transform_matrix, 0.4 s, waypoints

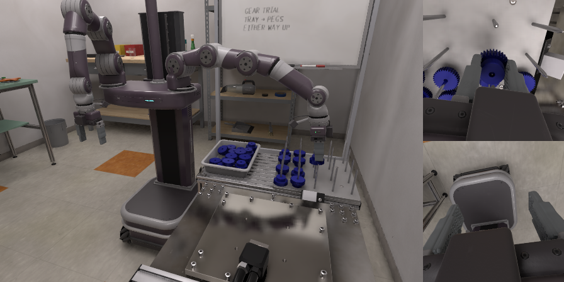R 332 -106 131, 0 0 -100, 0 -100 0, 94. L 154 785 100, 3 15 -99, 99 -10 1, 34. Base. Camera 1087 691 524, -87 -31 -39, -33 94 -2
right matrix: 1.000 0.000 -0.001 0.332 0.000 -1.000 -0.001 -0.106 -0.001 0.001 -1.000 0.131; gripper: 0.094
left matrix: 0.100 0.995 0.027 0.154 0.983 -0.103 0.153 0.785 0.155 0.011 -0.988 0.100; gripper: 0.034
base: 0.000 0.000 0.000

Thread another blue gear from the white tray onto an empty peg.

right matrix: 1.000 0.000 -0.001 0.333 0.000 -1.000 0.000 -0.106 -0.001 0.000 -1.000 0.131
left matrix: 0.099 0.995 0.029 0.155 0.982 -0.102 0.161 0.787 0.163 0.013 -0.987 0.038; gripper: 0.025
base: 0.000 0.000 -0.001
